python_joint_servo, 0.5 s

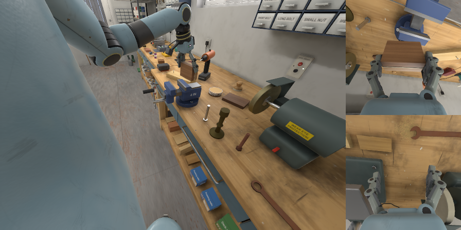R joints 29 0 85 0 -115 0, 515 -241 174, 0 0 -100, 0 100 0, 104. L joints 21 52 81 50 -88 -1, 499 580 243, 30 4 -95, -11 99 0, 95. Torso joints 736. Camera 112 74 467, 37 65 -66, 87 -50 0
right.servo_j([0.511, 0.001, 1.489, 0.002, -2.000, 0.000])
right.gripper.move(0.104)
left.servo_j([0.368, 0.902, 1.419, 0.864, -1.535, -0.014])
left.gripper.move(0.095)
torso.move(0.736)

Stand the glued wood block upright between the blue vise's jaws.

right.servo_j([0.511, 0.001, 1.488, 0.001, -2.000, 0.000])
left.servo_j([0.206, 1.059, 1.339, 1.133, -1.370, -0.350])
left.gripper.move(0.086)
